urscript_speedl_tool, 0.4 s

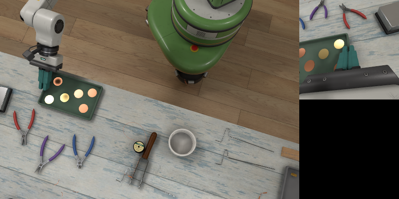R -375 982 319, -24 64 -73, -95 0 31, 5. Camera 1007, 0 96 26, 100 0 0

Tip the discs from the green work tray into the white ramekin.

speedl(in_tool([0.054, 0.007, -0.014, 0.10, -0.23, -0.06]), a=5)
rq_move(255)
